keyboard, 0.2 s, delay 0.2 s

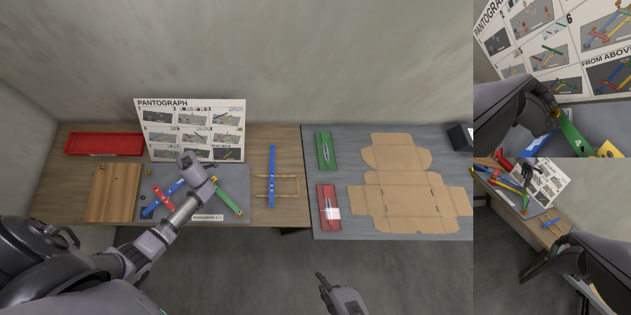R 273 773 -137, 0 100 0, -18 0 98, 0, tips 33 78 95, 26 110 121, 5 40 64, -11 37 59, -27 36 54. L -178 889 321, 1 100 -1, 49 -1 -87, 17, tips 14 -30 124, 22 -62 125, 5 -61 125, -12 -43 56, -28 -40 51. Base. Head 35 68. Camera 939, 0 93 38, 100 0 0

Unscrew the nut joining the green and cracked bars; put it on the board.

L> q24 x15
